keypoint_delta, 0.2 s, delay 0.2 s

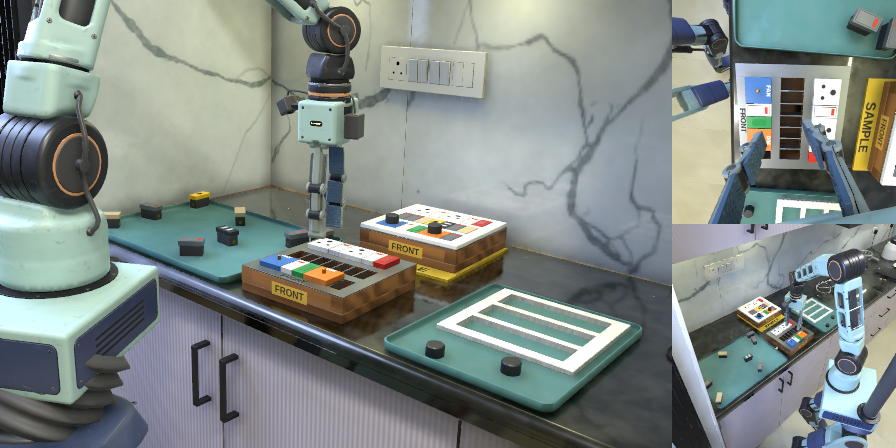R -6 302 1062, 0 100 0, 37 0 93, 56. Base. Camera 421, 1 28 96, 100 -3 0

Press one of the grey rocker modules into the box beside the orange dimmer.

R502498608540501498458500506
